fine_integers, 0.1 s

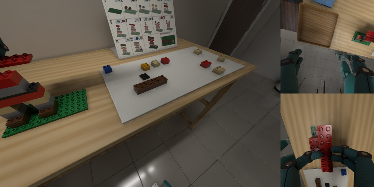R 504 75 905, 0 0 -100, 97 -23 0, 20, tips 0 -21 130, 12 16 130, -12 17 131. L 441 400 1124, 0 0 -100, 0 -100 0, 126, tips 0 75 145, 12 -74 147, -12 -74 147. Base. Head -39 46. Camera 169 -51 999, 54 -44 -72, -63 -78 0
50351,7534,90544,-24590,-19522,-38,1981,0,-2062,12974,1152,1606,13049,-1151,1651,13082,44072,40012,112427,31408,9,66,12610,0,7514,14544,1151,-7404,14656,-1151,-7404,14655,0,0,0,-6794,7983

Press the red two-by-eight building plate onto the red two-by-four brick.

48824,7959,90646,-24148,-19342,535,507,0,-357,11935,1152,283,12369,-1151,324,12388,44081,40021,112413,31409,9,63,12610,0,7514,14544,1152,-7404,14656,-1151,-7404,14656,1,0,0,-6772,7975
